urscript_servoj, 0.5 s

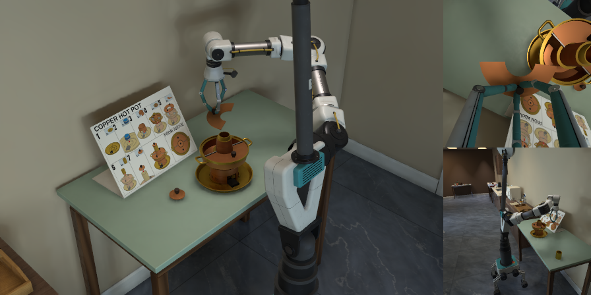R joints 132 41 -109 98 116 -92 -36, 607 -211 208, -3 0 -100, 1 100 0, 11, tips 0 -7 197, 12 6 199, -14 6 198. Torso joints 250. Base. Camera -800 1259 1449, 56 -60 -58, -73 -68 0
servoj([2.2975, 0.7224, -1.8986, 1.7186, 2.0310, -1.6063, -0.6302])
rq_move(239)
set_thumb([0.000, -0.007, 0.197])
set_index([0.012, 0.006, 0.199])
set_middle([-0.014, 0.006, 0.198])
set_torso([0.250])
set_base([0.000, 0.000, 0.0000])

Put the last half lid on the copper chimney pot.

servoj([2.3760, 0.6435, -1.9255, 1.7695, 2.1288, -1.5660, -0.1047])
rq_move(235)
set_thumb([0.000, 0.008, 0.191])
set_index([-0.017, -0.007, 0.185])
set_middle([0.014, -0.005, 0.187])
set_base([0.000, 0.000, 0.0001])
